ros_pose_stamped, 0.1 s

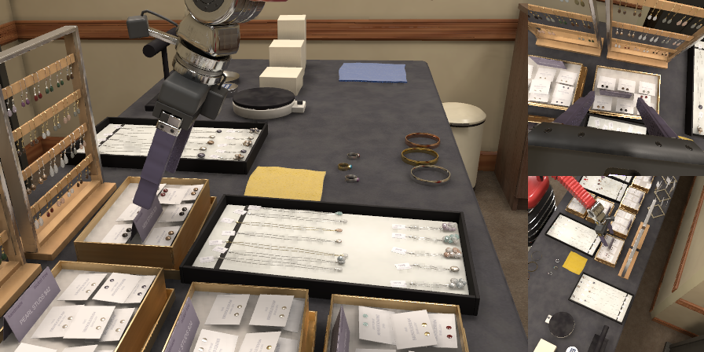R 207 821 874, 0 41 -91, 100 2 1, 98. Camera -457 549 1210, 89 16 -43, 17 -99 -3
pose: {position: {x: 0.2069, y: 0.8211, z: 0.8737}, orientation: {x: -0.684, y: -0.698, z: -0.150, w: 0.149}}
gripper: {position: 0.0985}

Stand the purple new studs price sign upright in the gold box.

pose: {position: {x: 0.2071, y: 0.7981, z: 0.9046}, orientation: {x: -0.685, y: -0.698, z: -0.147, w: 0.146}}
gripper: {position: 0.1225}
